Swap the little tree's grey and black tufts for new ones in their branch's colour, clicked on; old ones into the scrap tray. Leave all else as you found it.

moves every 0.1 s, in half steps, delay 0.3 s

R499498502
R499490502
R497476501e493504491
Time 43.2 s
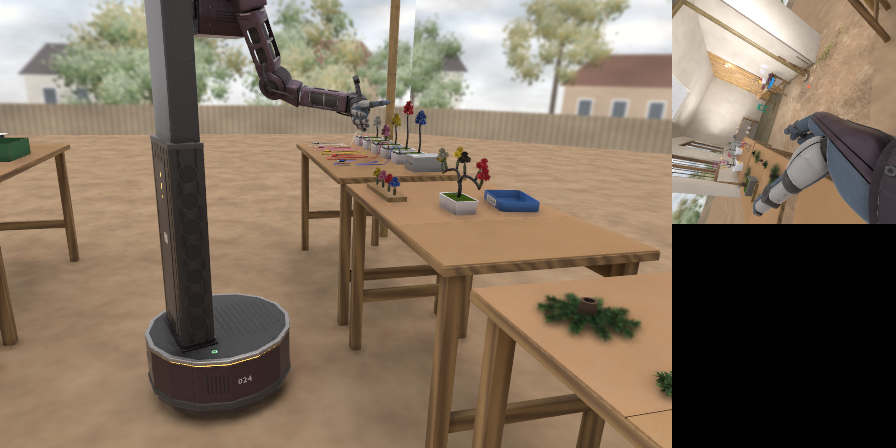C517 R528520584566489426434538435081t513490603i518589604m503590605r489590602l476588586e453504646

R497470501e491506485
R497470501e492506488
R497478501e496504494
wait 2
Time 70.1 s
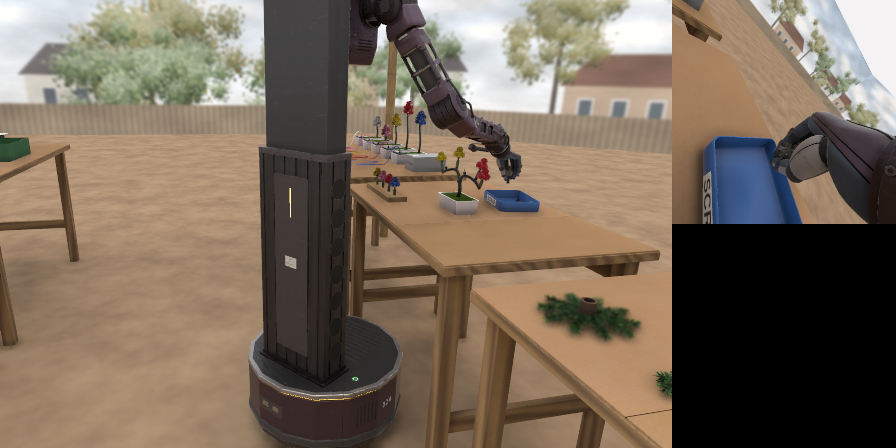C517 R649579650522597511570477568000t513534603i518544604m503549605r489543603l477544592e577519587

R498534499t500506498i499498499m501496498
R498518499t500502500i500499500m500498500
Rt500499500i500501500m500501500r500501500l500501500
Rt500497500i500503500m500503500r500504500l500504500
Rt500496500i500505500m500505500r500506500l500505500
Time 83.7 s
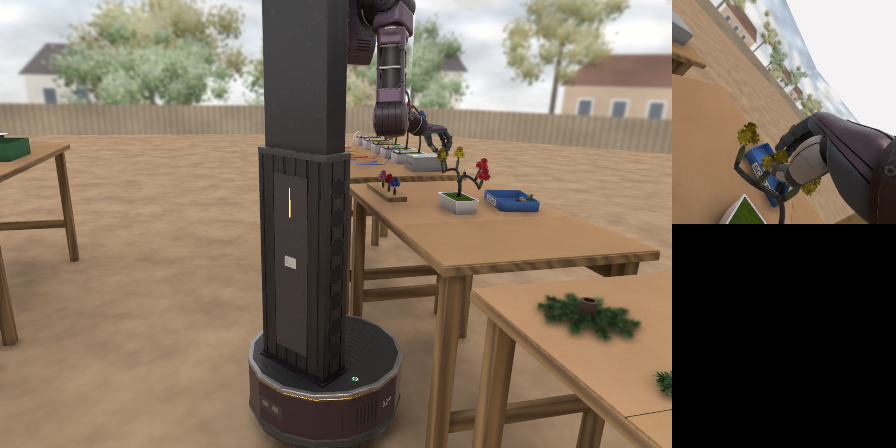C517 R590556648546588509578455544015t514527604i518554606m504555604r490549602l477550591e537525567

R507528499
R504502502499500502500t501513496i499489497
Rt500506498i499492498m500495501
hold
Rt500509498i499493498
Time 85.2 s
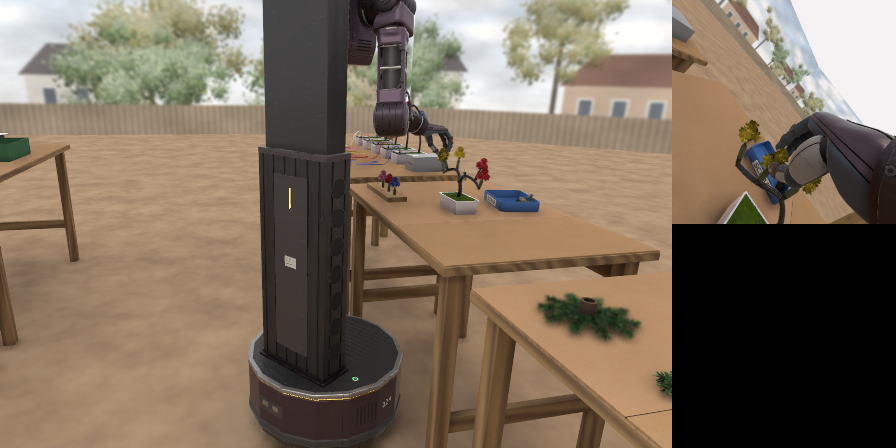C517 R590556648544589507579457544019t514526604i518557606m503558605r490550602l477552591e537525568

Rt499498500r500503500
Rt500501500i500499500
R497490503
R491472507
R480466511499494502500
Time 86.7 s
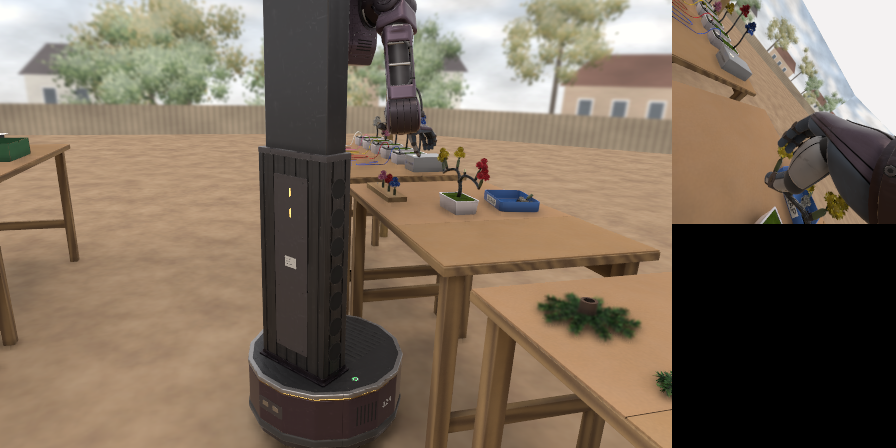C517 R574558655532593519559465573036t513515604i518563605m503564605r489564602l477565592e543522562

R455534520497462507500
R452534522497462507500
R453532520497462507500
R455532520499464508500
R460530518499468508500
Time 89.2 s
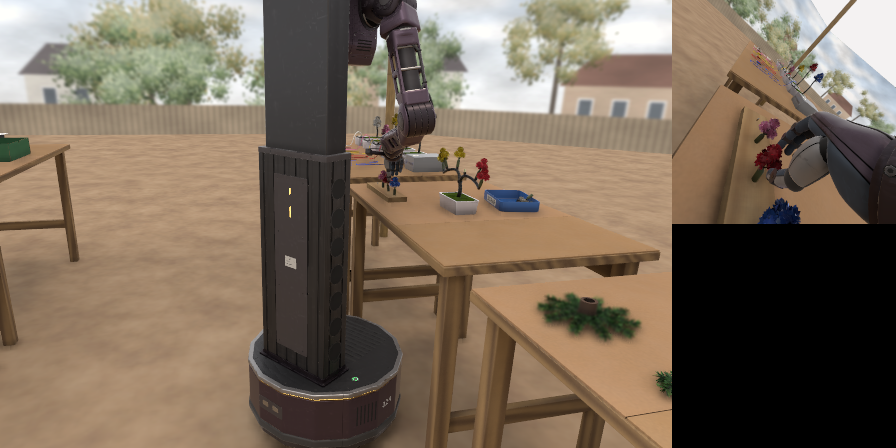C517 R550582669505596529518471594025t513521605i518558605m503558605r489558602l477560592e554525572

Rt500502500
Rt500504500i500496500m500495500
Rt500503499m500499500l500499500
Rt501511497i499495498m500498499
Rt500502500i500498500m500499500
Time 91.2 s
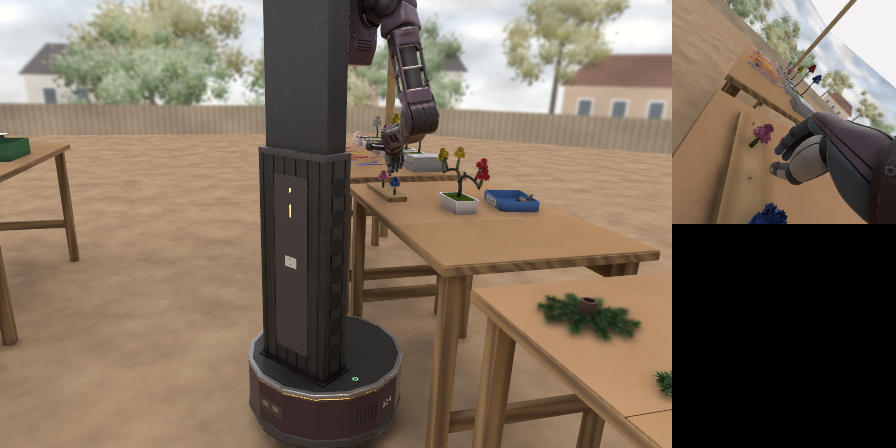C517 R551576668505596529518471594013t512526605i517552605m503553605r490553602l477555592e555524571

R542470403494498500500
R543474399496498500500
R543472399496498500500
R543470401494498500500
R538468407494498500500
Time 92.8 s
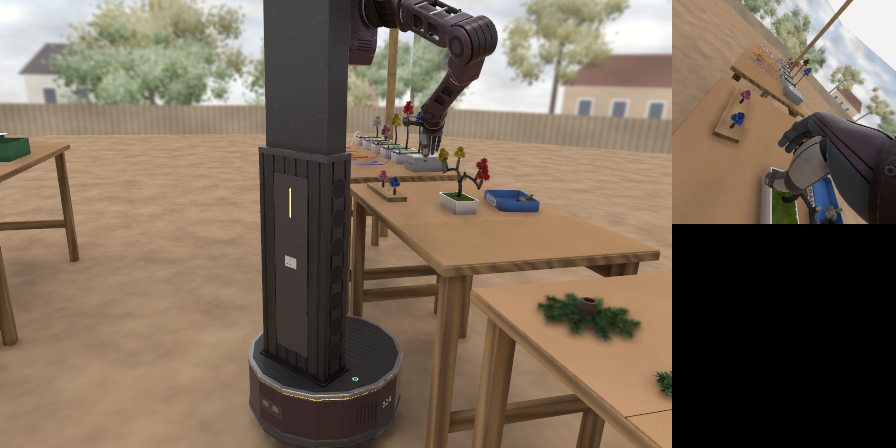C517 R571555618503598521515479597036t512515605i517564605m503564606r489564602l477566592e575478533

B480506463
B475507455
B470509447
B467510440
B463512433
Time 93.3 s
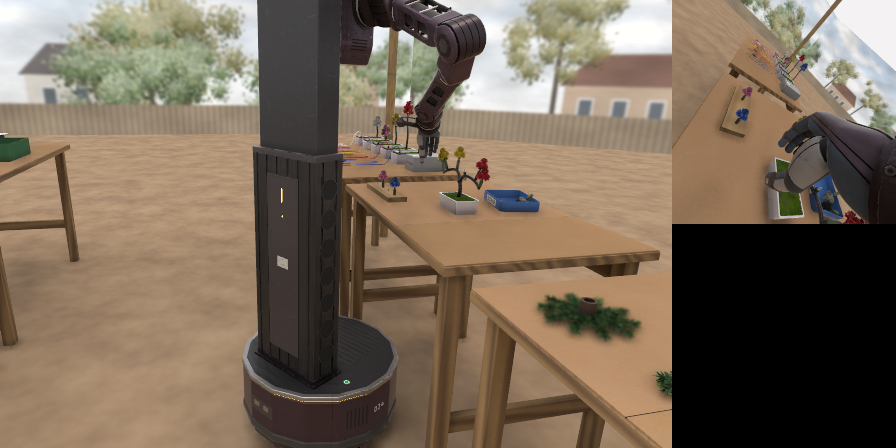C517 R566555609504598520522479595036t512515605i517564605m503564606r489564602l477566592e564478524

B460513427
B458514423
B457515420
B455515417
R498500504 B454515416
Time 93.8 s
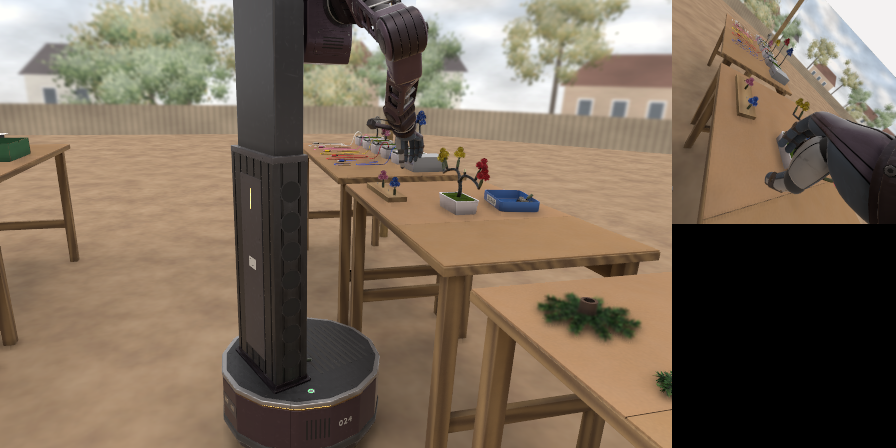C517 R548555584509598519543479588036t512515605i517564605m503564606r489564602l477566592e526479502

B454516415
B455516418
B456515419
B457514421
B460513426
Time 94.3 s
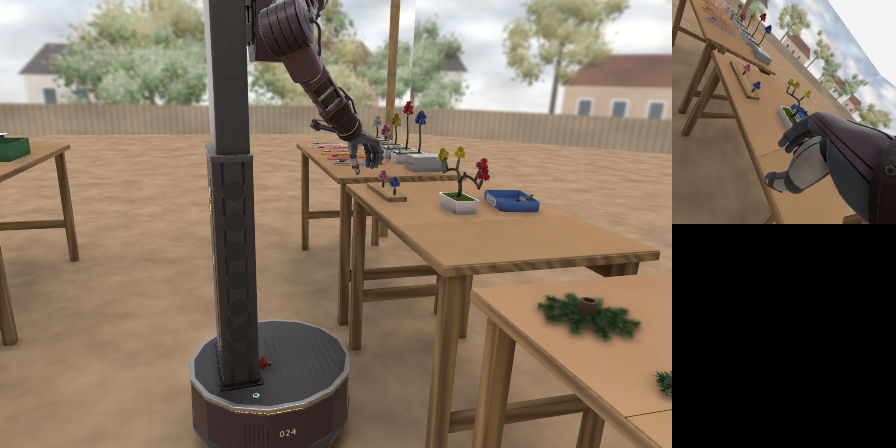C517 R515555558514598516567479571036t512515605i517564605m503564606r489564602l477566592e471479486

B463512432
B466511438
B470510445
B474508452
B478506460
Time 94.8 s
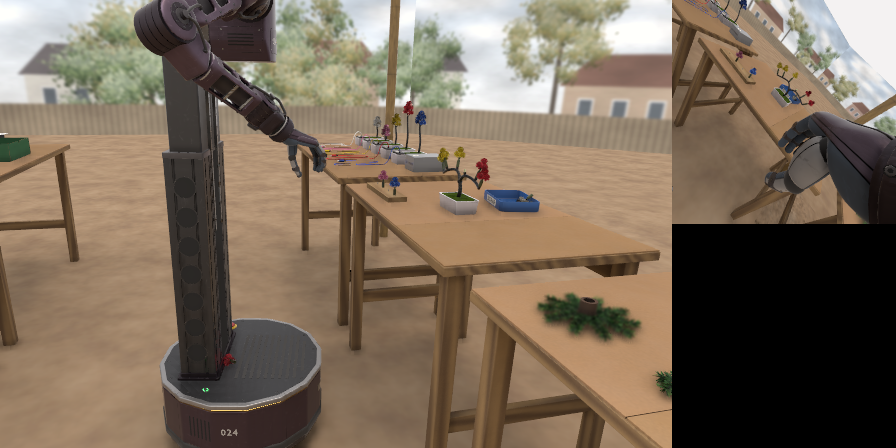C517 R480555545518598511584479550036t512515605i517564605m503564606r489564602l477566592e417479488

B483505469
B488503479
B494502489
hold
hold
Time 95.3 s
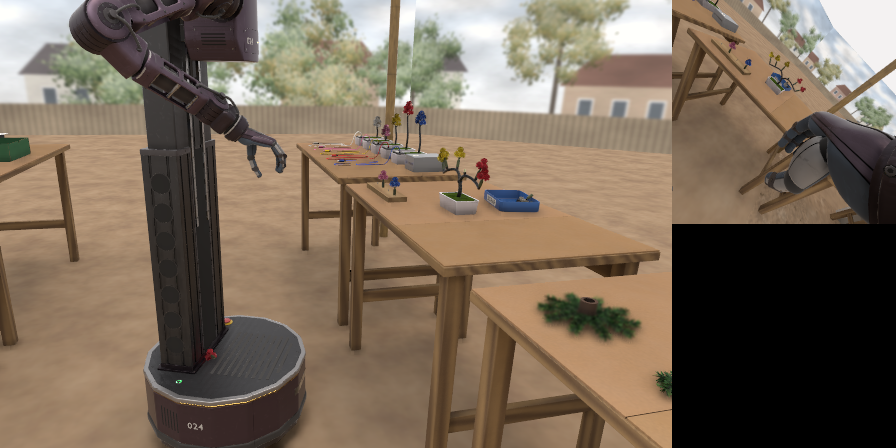C517 R458555541520598508591479535036t512515605i517564605m503564606r489564602l477566592e387479495

hold
hold
hold
R501502503
R504506502e500506500
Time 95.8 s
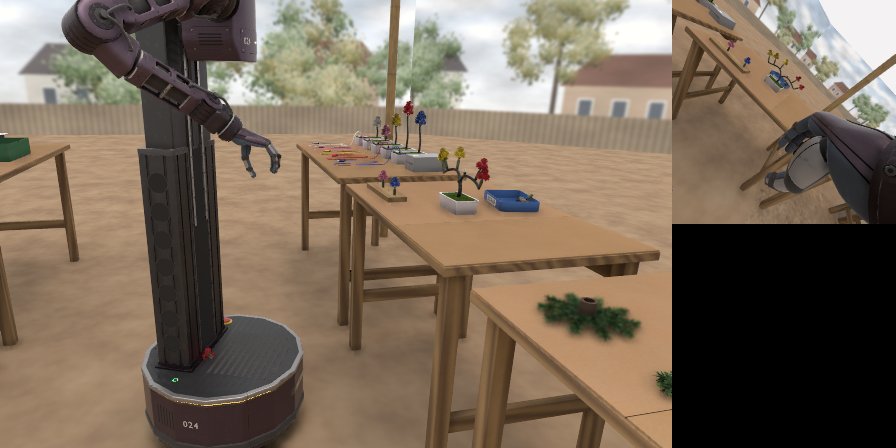C517 R456555541520598507592479533036t512515605i517564605m503564606r489564602l477566592e383479497

R504512502e500512500
R502520501e500520500
R501528503e500526500
R501534503e500534500
R502540501e500540500
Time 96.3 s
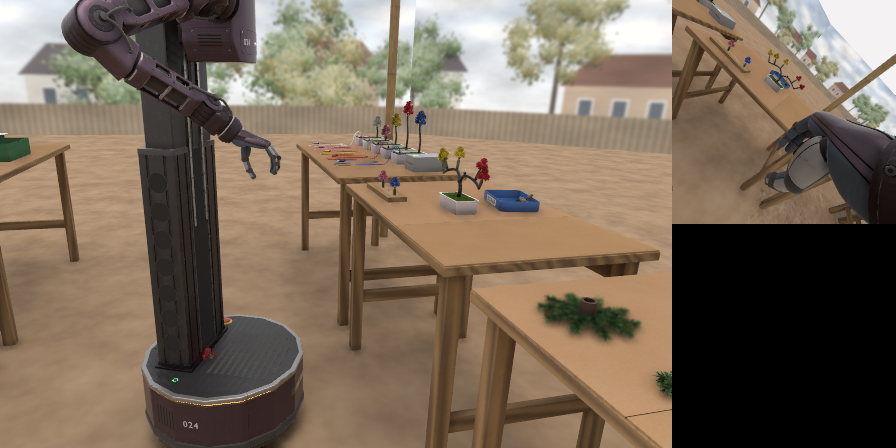C517 R456557541520598507592479533036t512515605i517564605m503564606r489564602l477566592e383480497

R502546501e499546502
R502552501e498550504
R501550503e498548504
R502544501e500544500
R502542501e500542500
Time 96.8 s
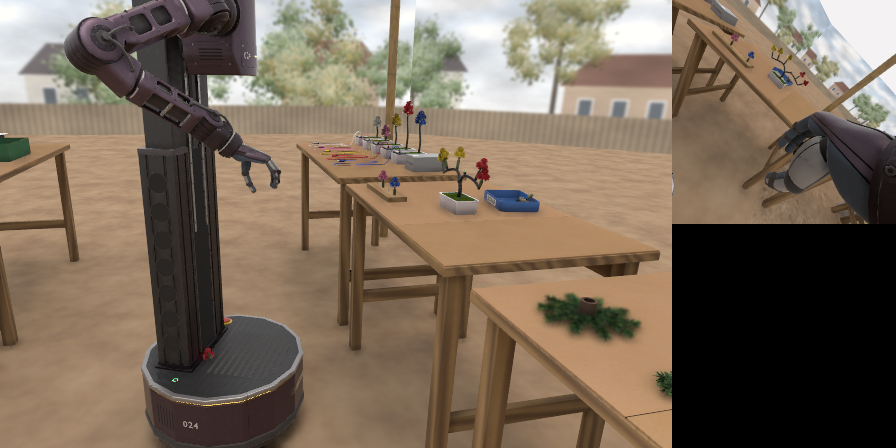C517 R456566541520598507592479533036t512515605i517564605m503564606r489564602l477566592e383489497

R502544501e500542500
R501544503e499544502
R501540503e500540500
R501538503e501540498
R502544501e500544500
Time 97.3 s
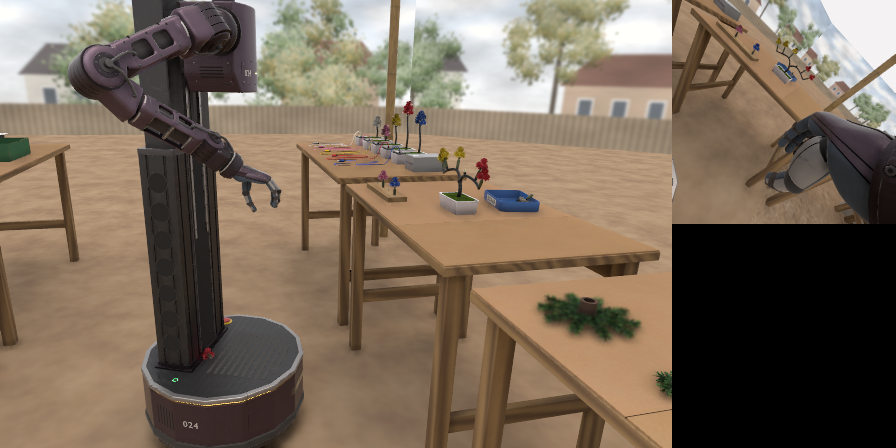C517 R456578541520598507592479533036t512515605i517564605m503564606r489564602l477566592e383501497

R502546501e500546500
R502546501e500546500
R501546503e500546500
R504544502e500544500
R504542502e500542500
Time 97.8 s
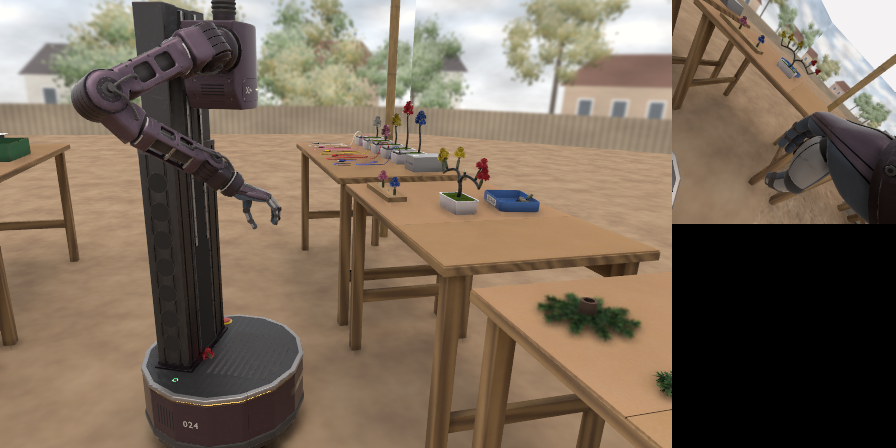C517 R456590541520598507592479533036t512515605i517564605m503564606r489564602l477566592e383512498

R502542501e500542500
R499546502e499544502
R501540503e500540500
R501540503e500540500
R502540501e500540500
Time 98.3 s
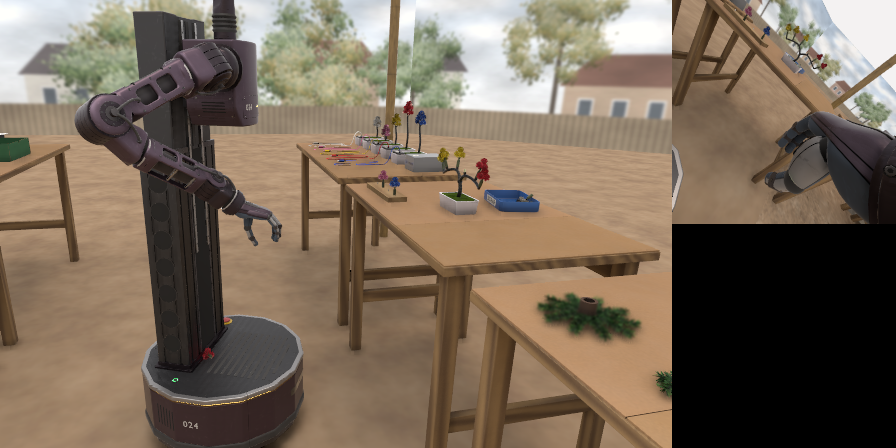C517 R456601541520598507592479533036t512515605i517564605m503564606r489564602l477566592e383524498

R500540500e500540500
R502540501e500540500
R501540503e500542500
R502544501e500544500
R502546501e500544500
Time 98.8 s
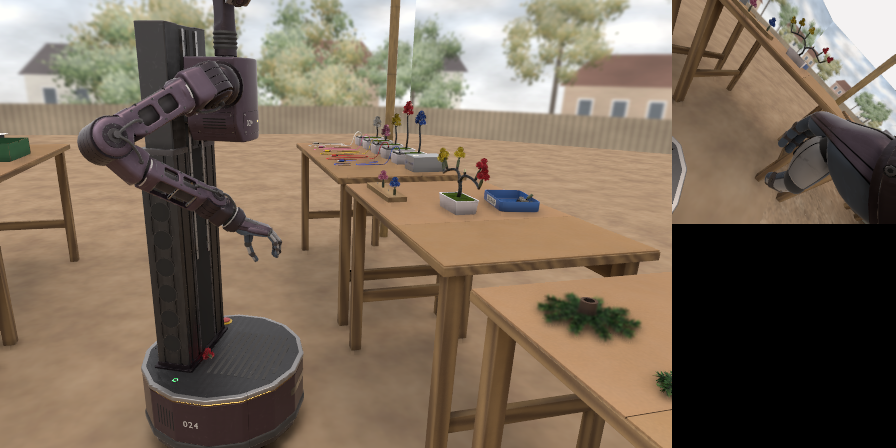C517 R456612541520598507592479533036t512515605i517564605m503564606r489564602l477566592e383534498

R502542501e500542500
R501542503e500542500
R501538503e500540500
R502540501e500540500
R502540501e500540500
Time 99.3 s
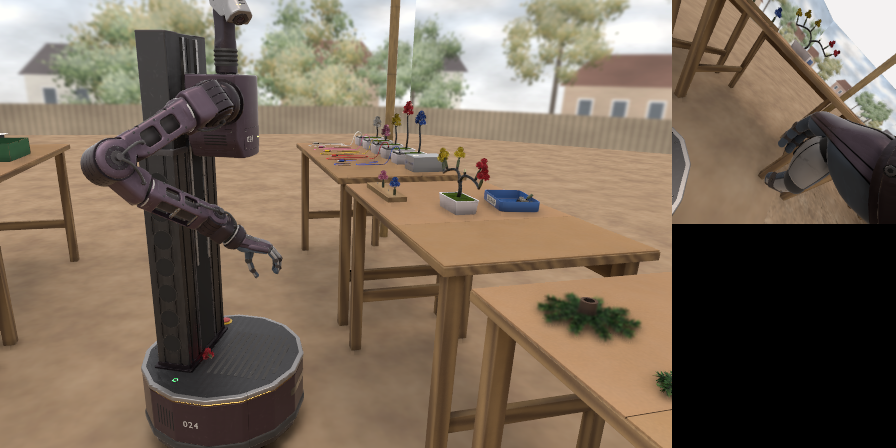C517 R456623541520598507592479533036t512515605i517564605m503564606r489564602l477566592e383545498

R500542500e500540500
R499542502e500542500
R501542503e500544500
R502544501e500544500
R502542501e500542500
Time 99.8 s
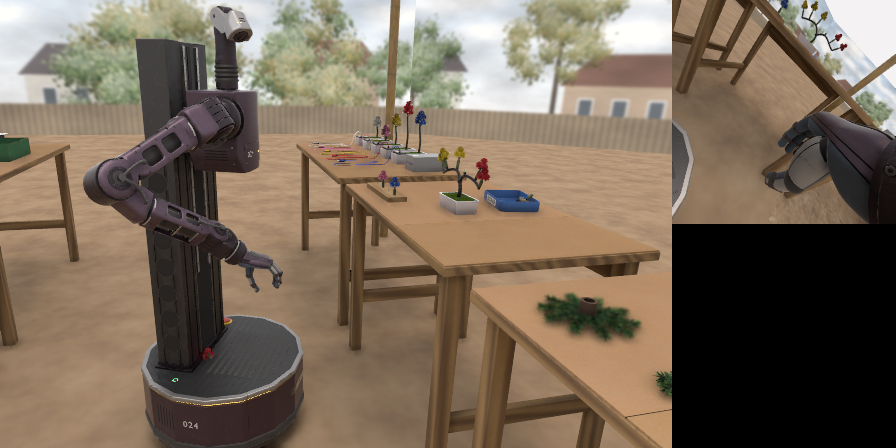C517 R456633541520598507592479533036t512515605i517564605m503564606r489564602l477566592e383556497

R502542501e500542500
R502538501e500540500
R502534501e502536496
R499526502e502528494
R501520503e500520496
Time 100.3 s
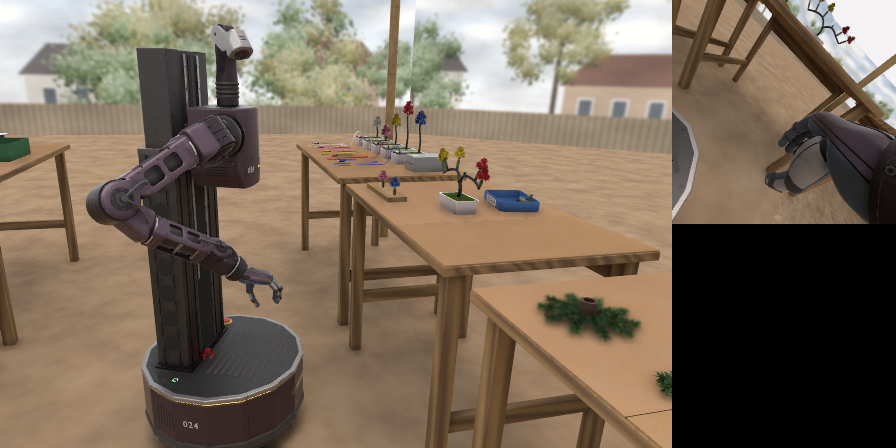C517 R456644541520598507592479533036t512515605i517564605m503564606r489564602l477566592e383567497

R501512503
hold
R500502500
hold
hold
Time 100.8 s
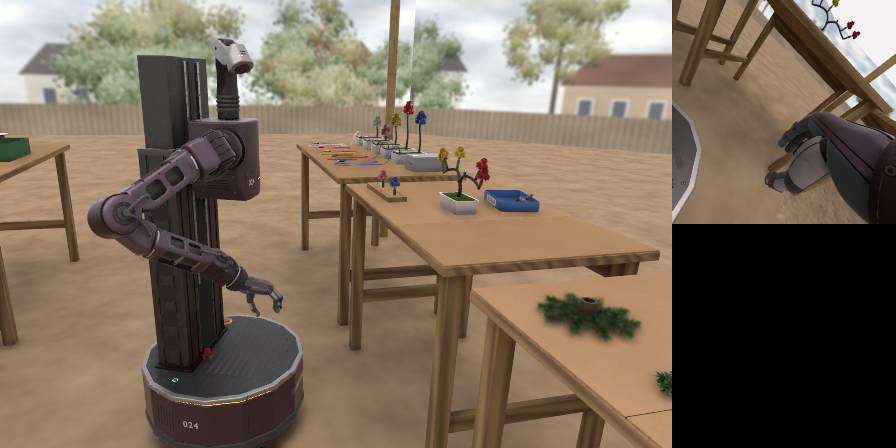C517 R456650541520598507592479533036t512515605i517564605m503564606r489564602l477566592e383573497

hold
B500500502
B500500506
B499501511
B499501516
B499501521
B499501527
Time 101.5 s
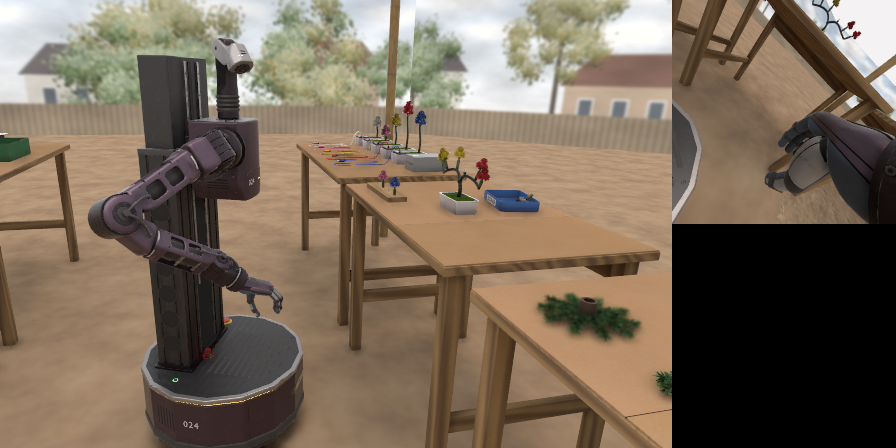C517 R456650542520598507592479534036t512515605i517564605m503564606r489564602l477566592e384573497

B498501532
B497501537
B497501541
B497502546
B497502551
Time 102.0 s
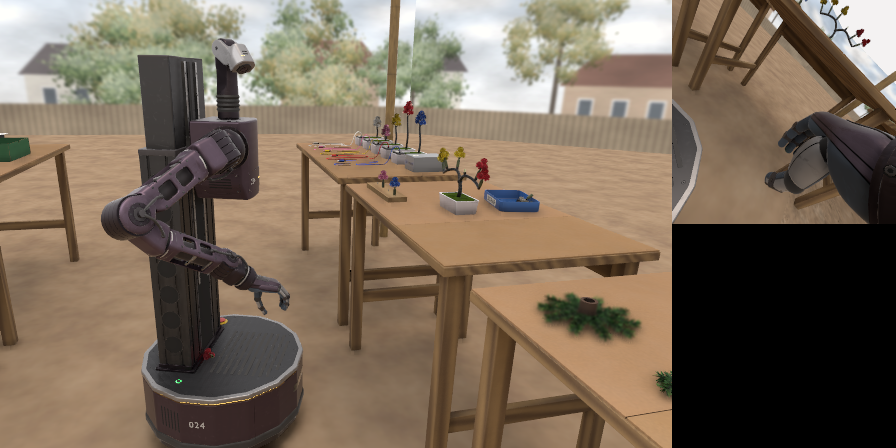C517 R461650546519598509589479541036t512515605i517564605m503564606r489564602l477566592e392573495

B497502556
B497502560
B496503564
B496503567
B496503571
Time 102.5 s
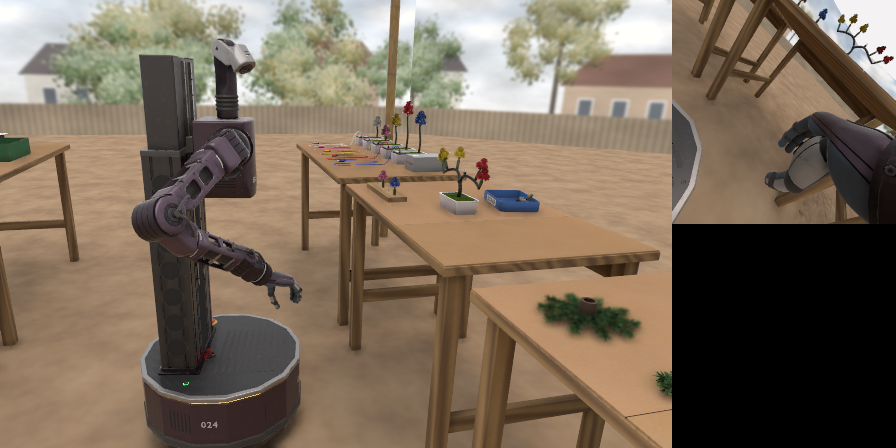C517 R468650556517598512580479556036t512515605i517564605m503564606r489564602l477566592e410573494

B496502573
B495502576
B495503579
B495503582
B495503584
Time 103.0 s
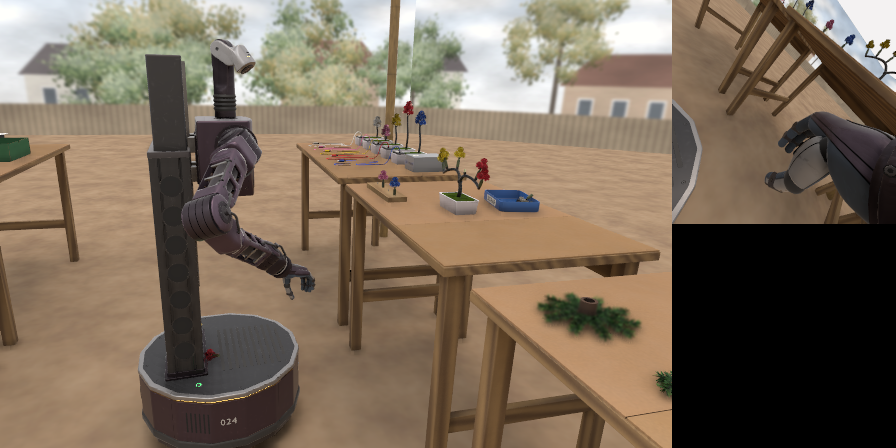C517 R476650573514598516564479574036t512515605i517564605m503564606r489564602l477566592e435573499

B495503585
B495504587
B494503587
B494503588
B494503589
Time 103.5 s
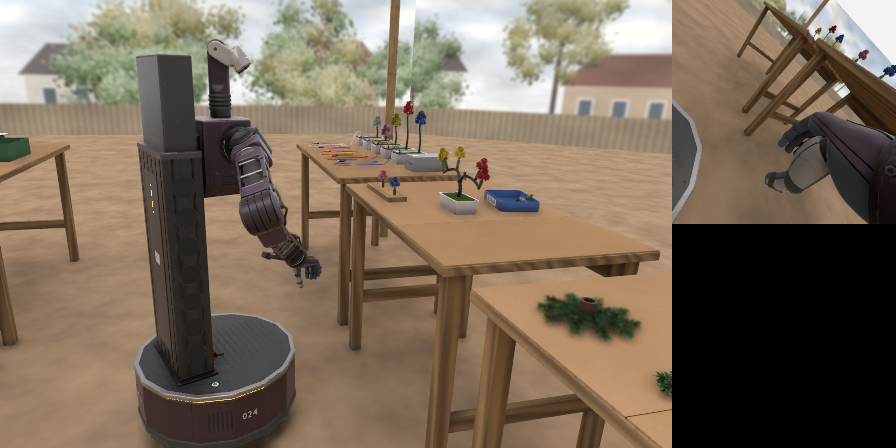C517 R479650595508598519539479590036t512515605i517564605m503564606r489564602l477566592e462573512

B495503591
B495503589
B495503589
B494504588
B495503586
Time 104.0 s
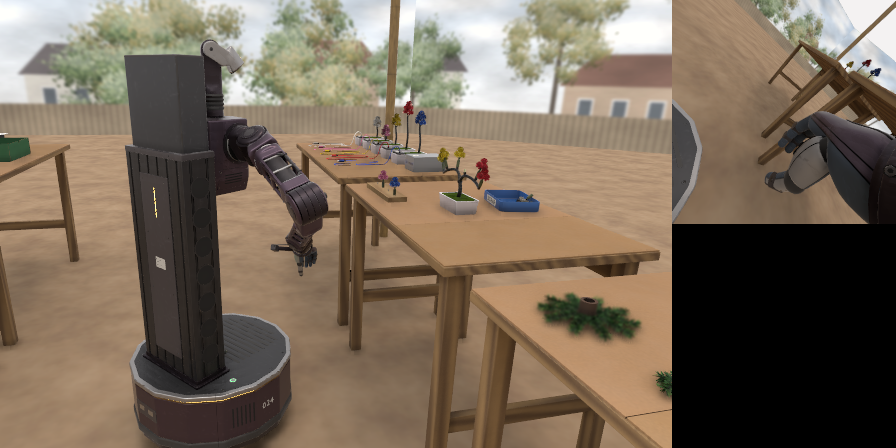C517 R475650619502598521508479597036t512515605i517564605m503564606r489564602l477566592e486573534

B495503584
B495503583
B495503582
B495503581
B495503577
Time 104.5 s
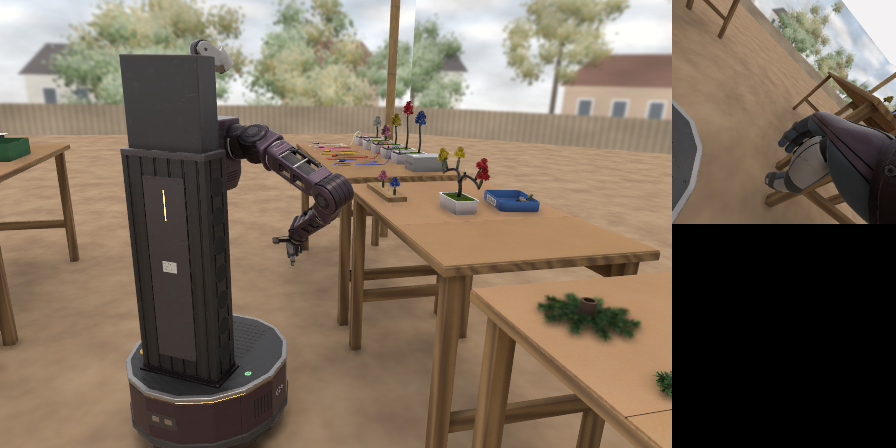C517 R464650640495598520477479595036t512515605i517564605m503564606r489564602l477566592e501573563

B495503575
B496502572
B496502567
B496502563
B496503559
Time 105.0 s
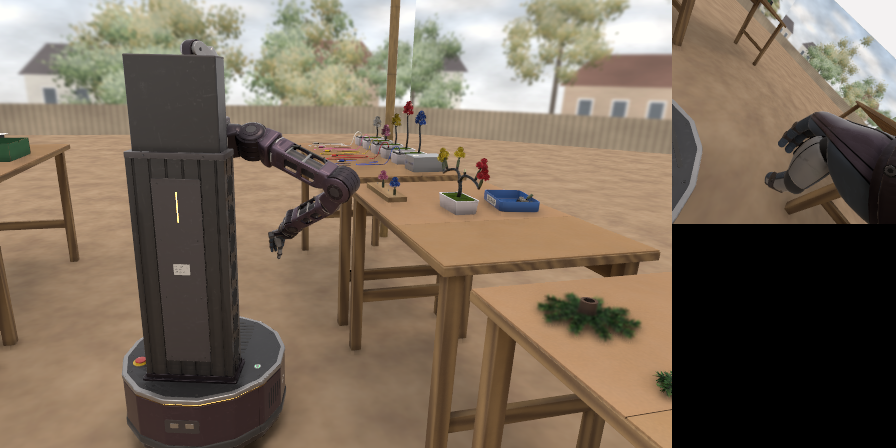C517 R449650655489598518450479584036t512515605i517564605m503564606r489564602l477566592e506573592

B497503556
B497502552
B497501547
B497501543
B498502537
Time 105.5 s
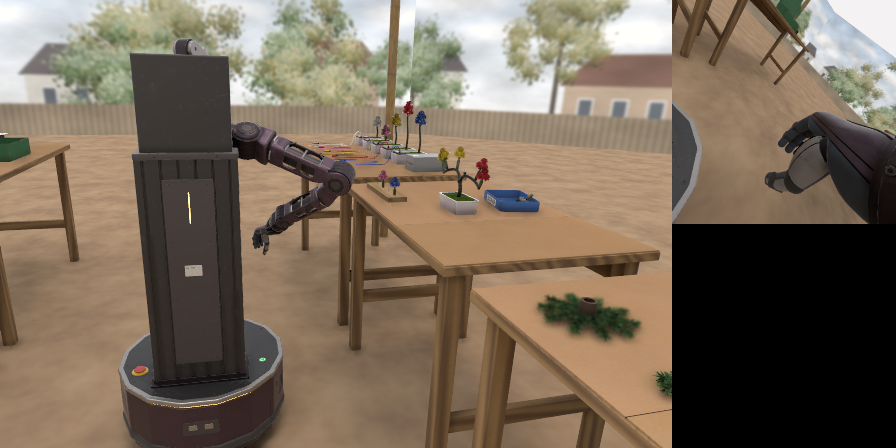C517 R434650663485598515432479571036t512515605i517564605m503564606r489564602l477566592e504573615

B498502533
B499501528
B499501523
B499501517
B499500512
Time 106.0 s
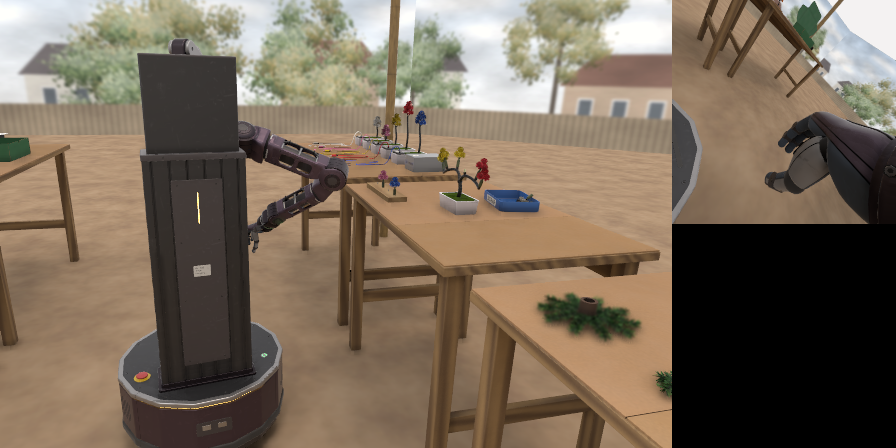C517 R423650667483598513423479560036t512515605i517564605m503564606r489564602l477566592e500573629

B499500507
hold
hold
hold
hold
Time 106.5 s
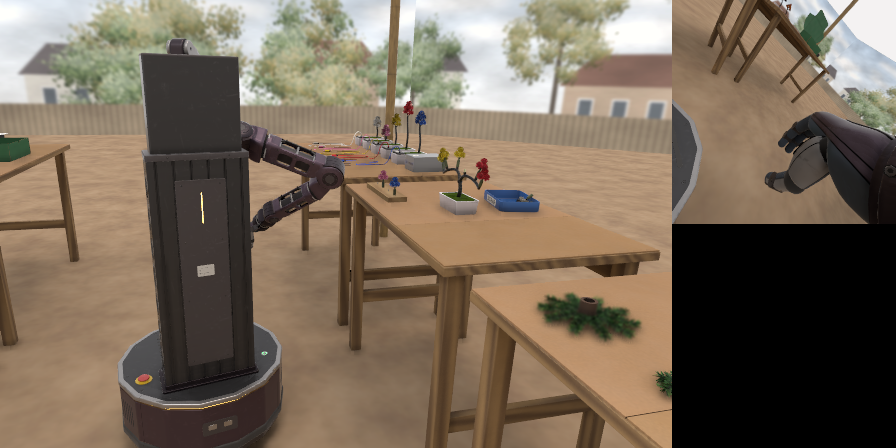C517 R419650668483598512419479555036t512515605i517564605m503564606r489564602l477566592e498573635

B500500504
B500500510
B500500519
B500500527
B500500535
B500500542
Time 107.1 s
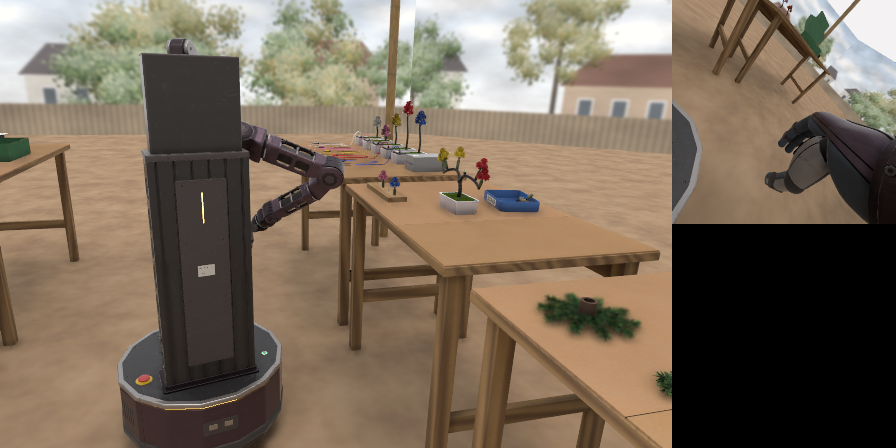C517 R418650668482598512419479554036t512515605i517564605m503564606r489564602l477566592e497573636

B500500549
B500500556
B500500562
B500500568
B500500573
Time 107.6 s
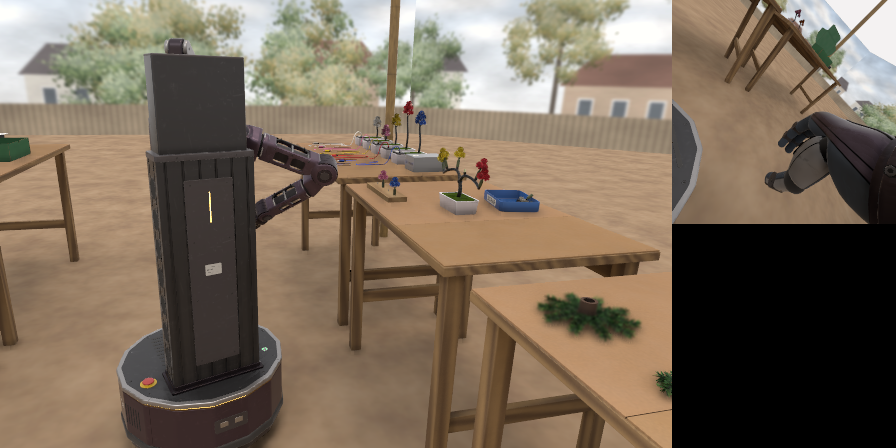C517 R408650670481598509412479543036t512515605i517564605m503564606r489564602l477566592e491573649

B500500577
B500500580
B500500583
B500500584
B500500587
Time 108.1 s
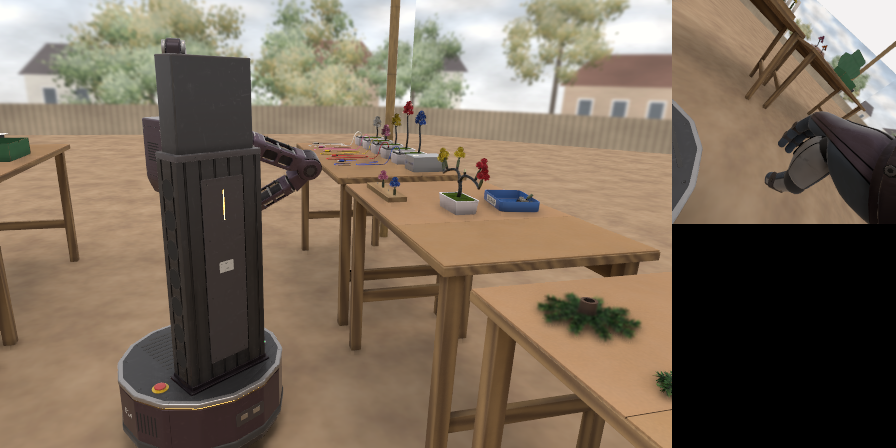C517 R390650671479598504404479519036t512515605i517564605m503564606r489564602l477566592e475573672

B500500585
B500500586
B500500584
B500500581
B500500579
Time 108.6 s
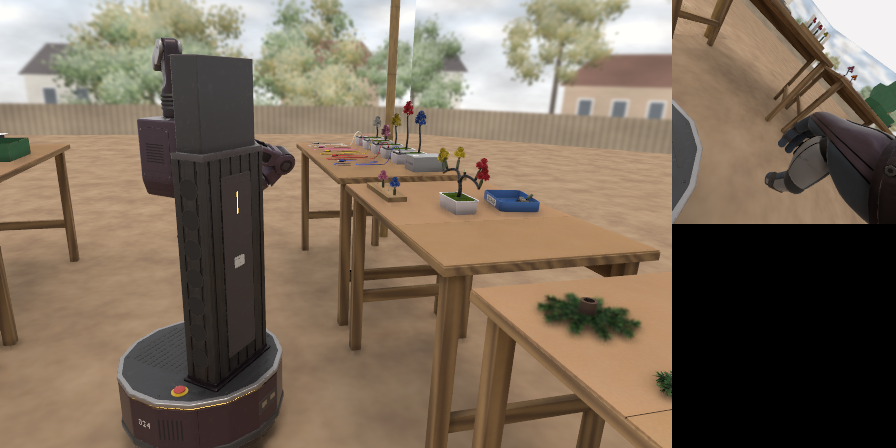C517 R367650666479598498403479489036t512515605i517564605m503564606r489564602l477566592e448573692

B500500577
B500500570
B500500565
B500500560
B500500554
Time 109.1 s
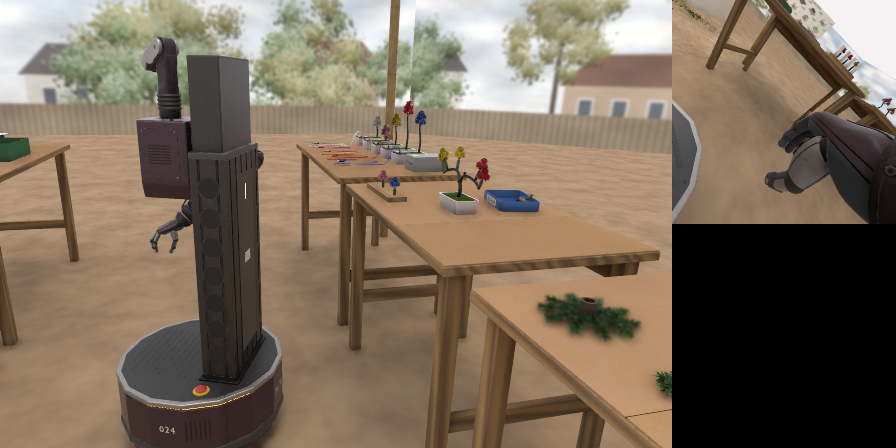C517 R348650655481598492410479461036t512515605i517564605m503564606r489564602l477566592e418573704

B500500547
B500500540
B500500532
B500500524
B500500516
